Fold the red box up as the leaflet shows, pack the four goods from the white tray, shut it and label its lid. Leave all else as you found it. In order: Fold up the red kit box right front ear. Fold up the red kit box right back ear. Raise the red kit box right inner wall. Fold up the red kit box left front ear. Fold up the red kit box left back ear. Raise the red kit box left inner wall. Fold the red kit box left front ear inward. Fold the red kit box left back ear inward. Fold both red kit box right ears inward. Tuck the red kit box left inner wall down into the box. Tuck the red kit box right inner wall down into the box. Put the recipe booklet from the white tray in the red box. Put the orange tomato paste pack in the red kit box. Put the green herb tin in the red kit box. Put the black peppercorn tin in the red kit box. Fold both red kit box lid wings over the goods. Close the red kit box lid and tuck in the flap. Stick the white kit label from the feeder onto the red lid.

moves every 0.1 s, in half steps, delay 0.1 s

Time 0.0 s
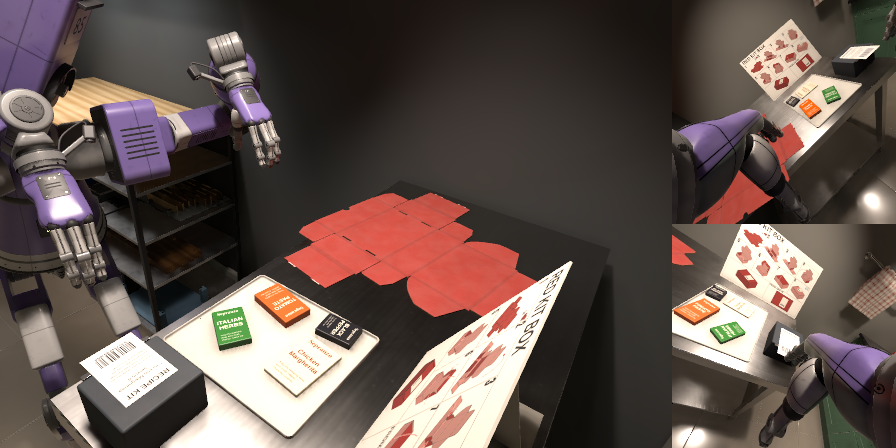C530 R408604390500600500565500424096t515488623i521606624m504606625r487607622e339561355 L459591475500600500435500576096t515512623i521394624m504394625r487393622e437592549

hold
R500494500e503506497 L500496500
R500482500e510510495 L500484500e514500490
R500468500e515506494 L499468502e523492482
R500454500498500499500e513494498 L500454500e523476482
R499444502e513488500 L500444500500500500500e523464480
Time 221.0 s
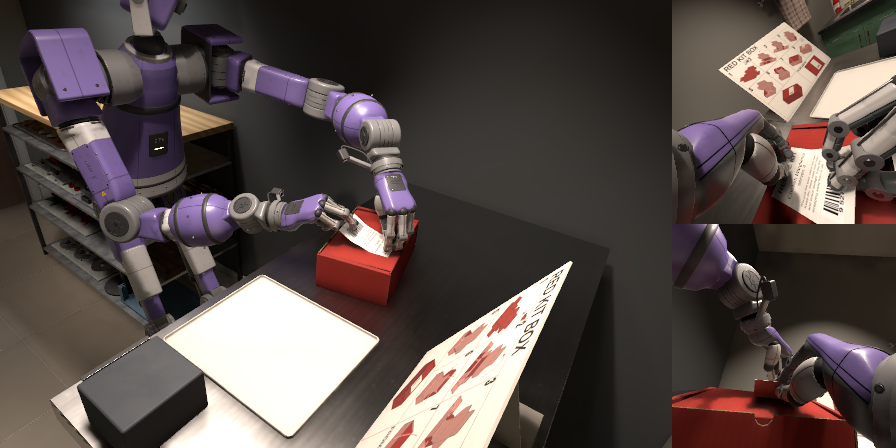C530 R515615442590542495535419454000t514540624i523550625m506555625r490544556e391630464 L533618433504599486471514595001t511457622i524442625m506442625r490460566e498573531

Rt500498500m500501500 Lt508512504
Rt500498500i500502500m500502500 Lt508514504
Rt501498500i501507502m500503500 Lt508515504
Rt501495500i501511501m500506500r500499502 Lt508516504
Rt502489500i500515499m500509500r500499505 Lt506516504
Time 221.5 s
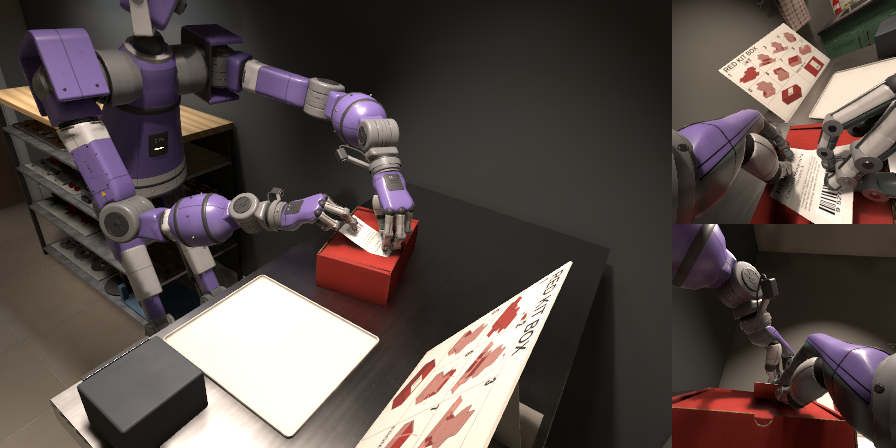C530 R515615442590542494535419454003t513537624i523552626m506558625r490544556e391630464 L533618433504599486471515595003t516460623i524442625m506442625r490460566e498573531

Rt502488500i500510499m500506501r500499505 Lt505516503
Rt502490500i501507500r500499505 Lt504516503
Rt502494500r500499505 Lt503516503
Rt502497500r500499504 Lt501515503
Rr500499503 Lt501515503
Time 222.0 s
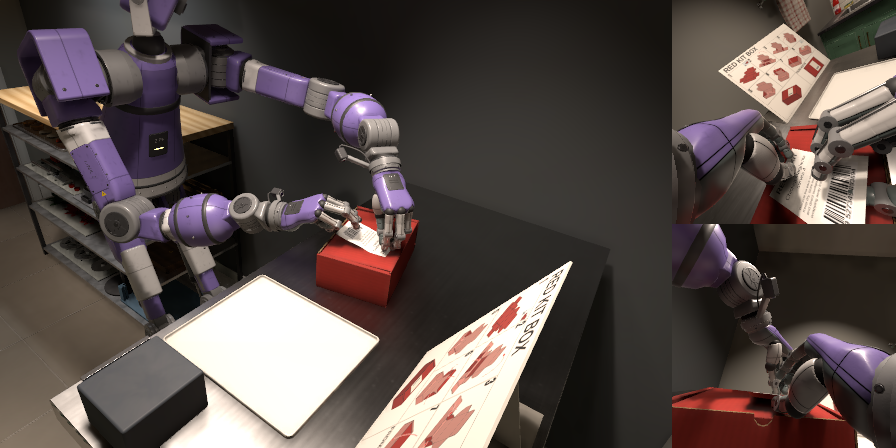C530 R515615442590542494535419454026t514524624i524564626m506565626r490541564e391630464 L533618432504599486471515595007t519464624i524442625m506442625r490460566e498573531

Rt502500500 Lt500515503
Rt502501501 Lt499515503
R497500501
R493500502t502502501 Lt498515502
R486500504
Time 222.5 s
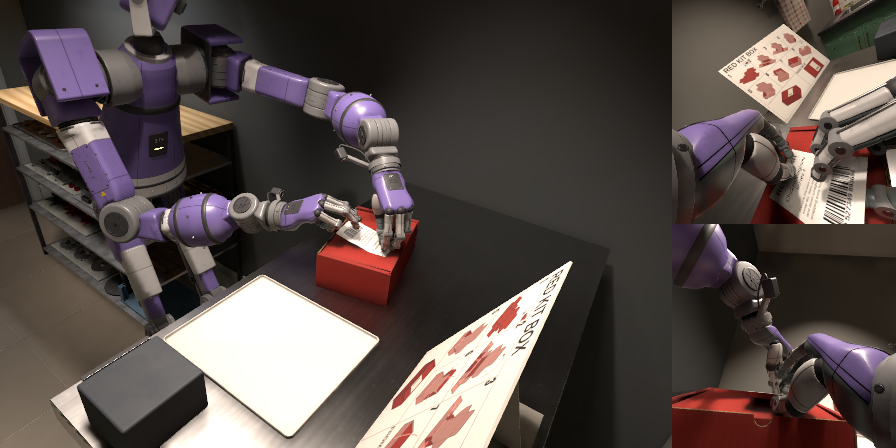C530 R515615442590542494535419454025t515525625i524565626m506565626r490541566e390630464 L533618432504599486471515595007t517464625i524442625m506442625r490460566e498573531

R480500504t501502500 Lt498514502
R478500503t500502499 Lt497511502
R480500502t499503500 Lt496510502
R482502504t499502500
R470500509t499501500 L503522505t496509501
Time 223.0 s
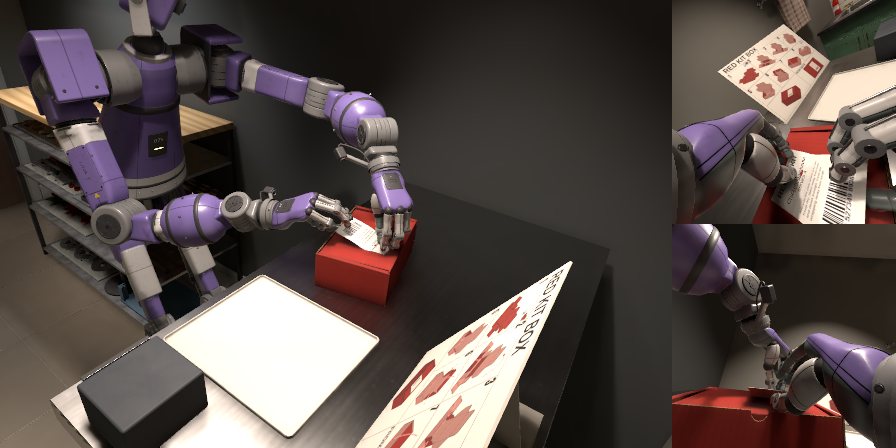C530 R510614444590542495535419454022t516528625i524565626m506565626r490541566e385632463 L532617432503599486471514595011t517468625i524442625m506442625r490460566e498573531

R461498515 Lt496508501
R470498513e468504489 Lt495508501
R487500506e484500491 Lt495507501
R498500499e495498496 Lt495507501
Re500502500 Lt495506501
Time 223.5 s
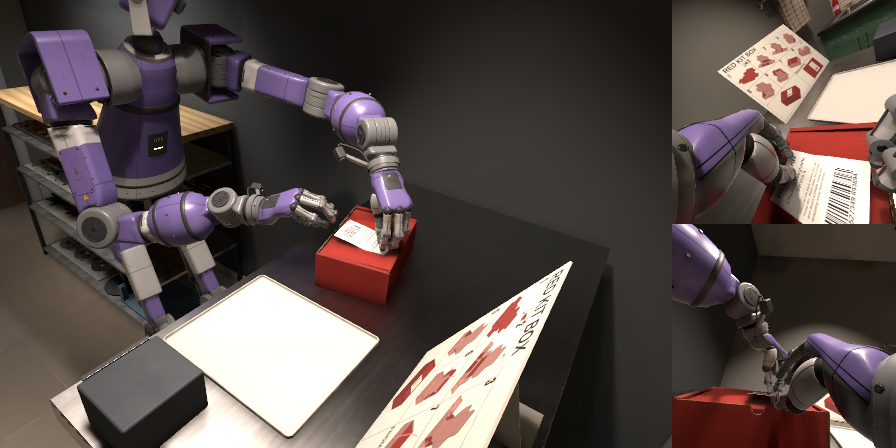C530 R503614446590542494535419454021t515529625i524565626m506565626r490541566e379633461 L532617432503599486471514595011t516468625i524442625m506442625r490460566e498573531

Lt495505501
hold
Lt495505501
Lt495505500
R505504497 Lt495504500
hold
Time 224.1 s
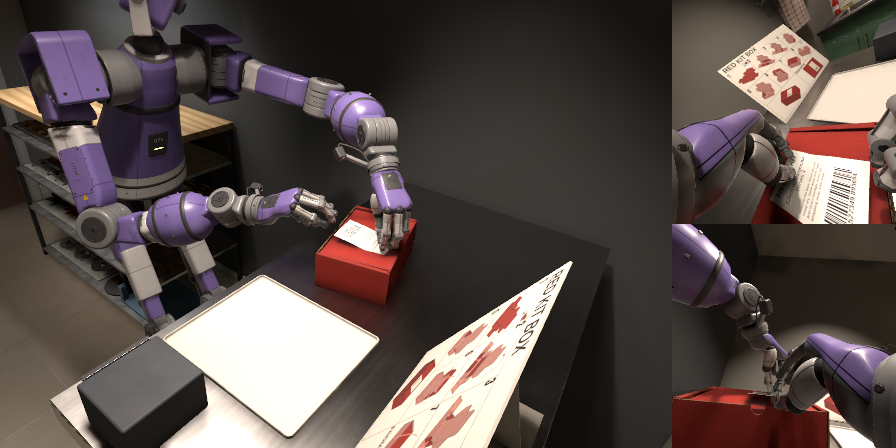C530 R503614446590542494535419454021t515529625i524565626m506565626r490541566e379633461 L532617432503599486471514595010t516467625i524442625m506442625r490460566e498573531

Lt495503501
R503502497 Lt494503501
hold
hold
R475488467 L499518510t495503500
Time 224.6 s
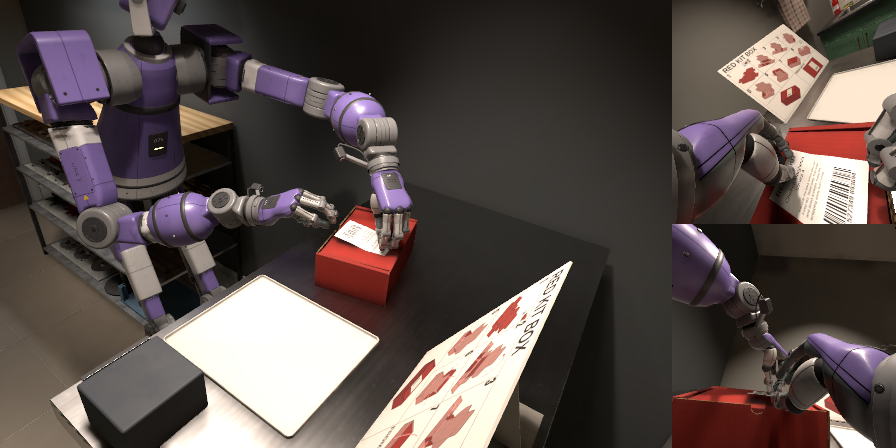C530 R503614446590542495535418454021t515529625i524565626m506565626r490541566e379633461 L532617432503599486471514595009t515466625i524442625m506442625r490460566e498573531

R445474436 L491518516
R427464415 L479516518t495504500
R431464422 L470514520
R457476450 L466512520t500510502
L464512520t502510503
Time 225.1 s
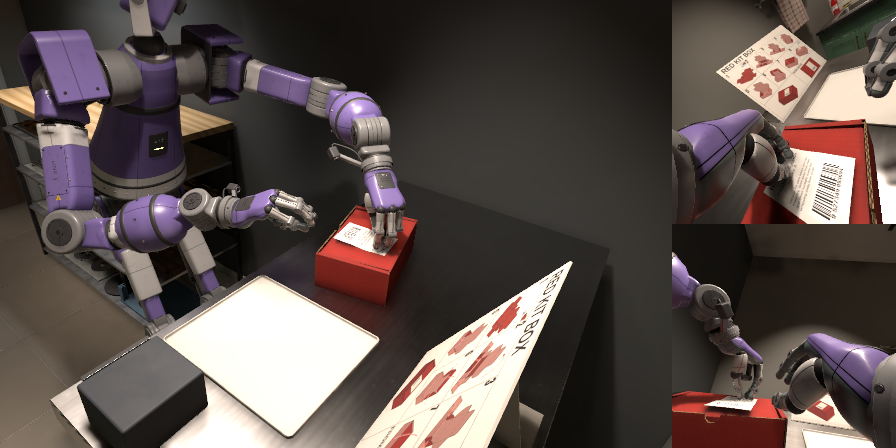C530 R489607430590542494535419454021t515529625i524565626m506565626r490541566e365627445 L528618436504599486471514595004t509461622i524442625m506442625r490460566e500574538

R501500498 L462512519t504510503
L462514519t505510503
L465514518t506510503
L465512516t506510503
L468514515t507510503e503498518
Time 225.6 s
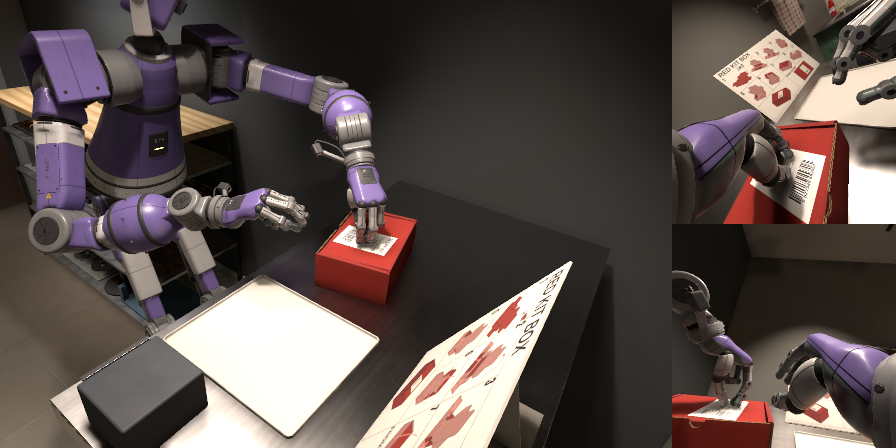C530 R489607429590542495535419454021t515529625i524565626m506565626r490541566e365627444 L519618440504599486471515595007t512464624i524442625m506442625r490460566e501574544

Rt500498500i500502500m500502500 L475508513
Rt500492500i500508500m500507500 L484474516t506509502
R500502500t500487500i500513500m500512500 L496436526t504511502i500497501m500497500
Rt500484500i500516500m500516500 L505418548t500508500i500491501m500491500
Rt500483500i500517500m500517500 L509432575t497507498i500486500m500486500
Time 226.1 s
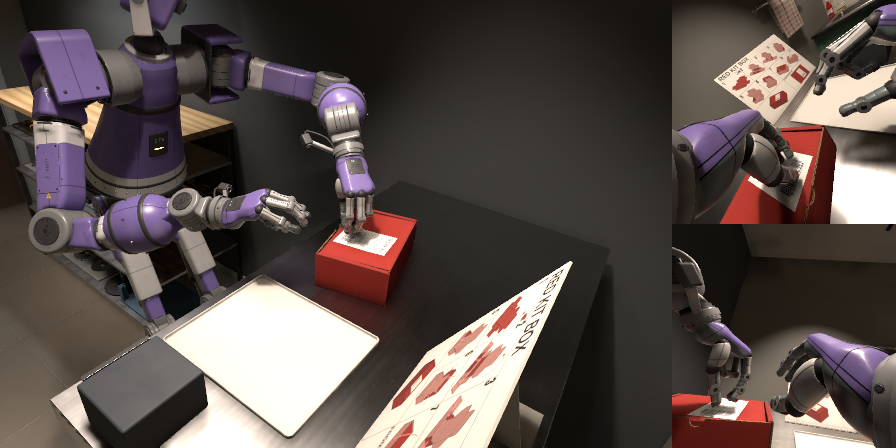C530 R489607429590542495535419454041t515519625i524575626m506575626r490541566e365627445 L515610444504599486471514595019t519474626i524440626m506440625r490460566e503569550

Rt500482500i500517500m500517500 L511444588t497509498i500483500m500484500
Rt500482499i500516499m500517499 L510450583t498513499i500483500m500483500
Rt500483498i500513499m500517499 L505468554t499516500i500483500m500483500
Rt500488498i500508499m500512499 L503486524t499517500i500483500m500483500
Ri500506499 Lt500517500i500483500m500483500
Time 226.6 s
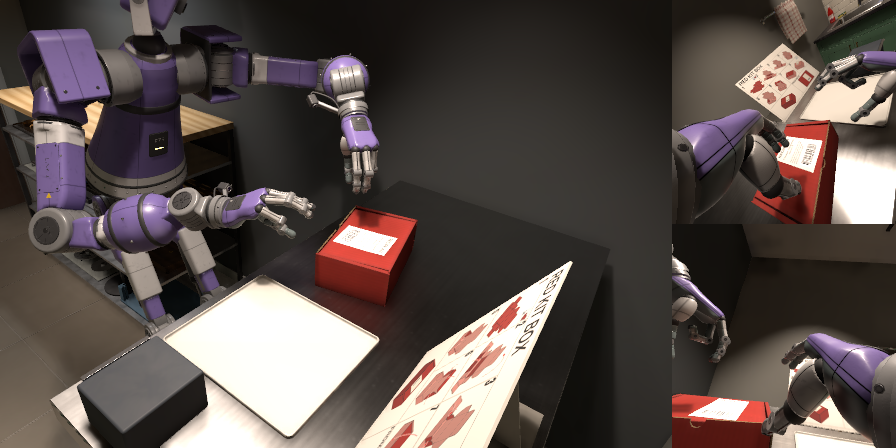C530 R489607429590542495535419454095t515492624i524601625m506603625r490541566e365627445 L517598462504599486471514595063t515492625i524414626m506414625r490460566e503565565

Ri500504499m500502500 Lt500517498i500486499m500483500
L500500500i500491499
Li500494498
hold
hold
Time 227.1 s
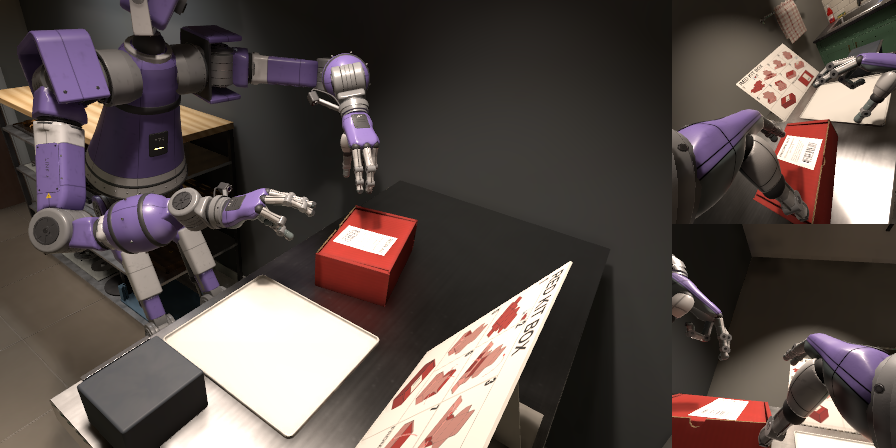C530 R489607429590542494535419454096t515488623i524605624m506606625r490541566e365627445 L517598462504599487471514595096t515511623i524395624m506394626r490460566e503565565

R498500499
hold
hold
hold
hold
